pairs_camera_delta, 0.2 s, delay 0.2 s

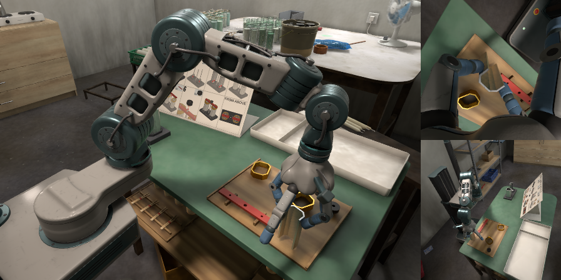R 189 167 633, -8 87 49, -69 -40 60, 40, tips 0 -29 157, 112 0 148, 0 30 157, -112 0 147. Base. Camera 602, 0 -83 -55

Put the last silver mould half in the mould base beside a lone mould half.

position x=+0 y=-21 z=-13 rotation rx=+0.0 ry=+0.0 rz=+0.0 grip=-15 thumb thumb_x=+0 thumb_y=+14 thumb_z=-5 index index_x=-6 index_y=+0 index_z=+3 middle middle_x=+0 middle_y=-23 middle_z=-11 ring ring_x=+12 ring_y=+0 ring_z=+7 | base forward=+0 left=+0 turn_left=+0.0
